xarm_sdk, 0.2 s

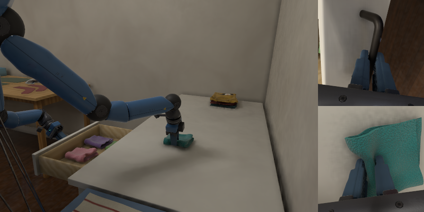R 699 -313 823, 28 14 -95, 85 42 31, 18. L 377 243 714, 35 -70 -62, -28 56 -78, 12. Base. Camera -40 -989 1287, 65 70 -28, 74 -68 2
right.set_servo_cartesian([699.0, -312.5, 822.9, 161.7, -0.2, 116.2])
right.set_gripper_position(164)
left.set_servo_cartesian([376.8, 243.4, 713.6, -128.3, 0.0, -153.6])
left.set_gripper_position(107)
base.move(0.0, 0.0, 0.0)

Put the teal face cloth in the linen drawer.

right.set_servo_cartesian([701.3, -310.6, 821.3, 157.8, 0.1, 116.2])
right.set_gripper_position(82)
left.set_servo_cartesian([374.3, 244.1, 710.4, -128.9, 0.4, -154.4])
left.set_gripper_position(0)
base.move(-0.1, 0.1, 0.0)
